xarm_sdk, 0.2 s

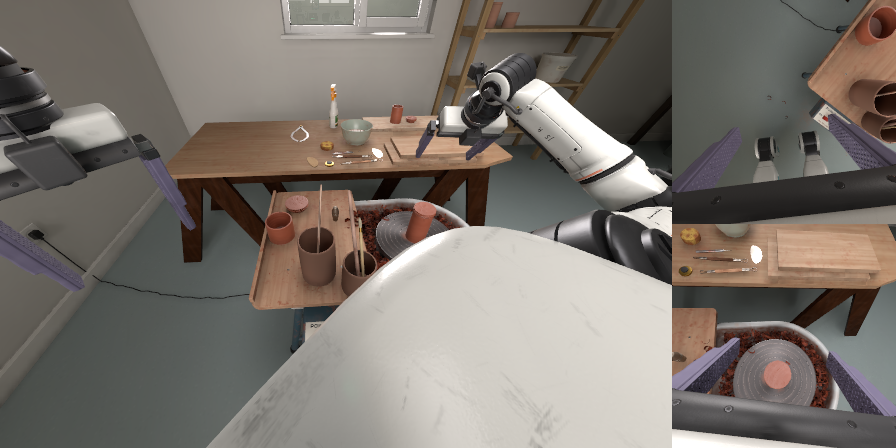R 287 -710 303, 34 -48 -81, -82 -58 0, 128. L 466 -28 365, 0 0 -100, 0 -100 0, 128. Camera 124 -61 604, 47 -54 -70, -75 -66 0
right.set_servo_cartesian([286.9, -710.2, 303.4, 179.8, -36.1, -54.8])
right.set_gripper_position(850)
left.set_servo_cartesian([466.0, -28.4, 364.9, 180.0, 0.0, 0.1])
left.set_gripper_position(850)

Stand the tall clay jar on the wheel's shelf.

right.set_servo_cartesian([286.9, -710.2, 297.4, 179.8, -36.1, -54.7])
left.set_servo_cartesian([466.0, -28.4, 358.9, 180.0, 0.0, 0.1])
